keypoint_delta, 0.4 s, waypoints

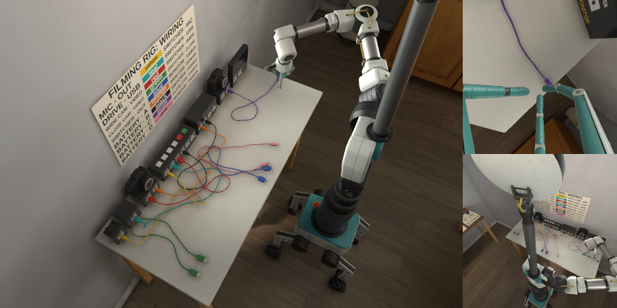R 258 1297 1274, 7 93 37, 19 -37 91, 24, tips 0 -29 167, 12 6 199, -11 7 200. Base. Camera 1367, 0 85 53, 100 0 0

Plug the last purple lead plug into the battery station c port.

R512514524517498500535501485t500500500i500500500m500500499 B500500500
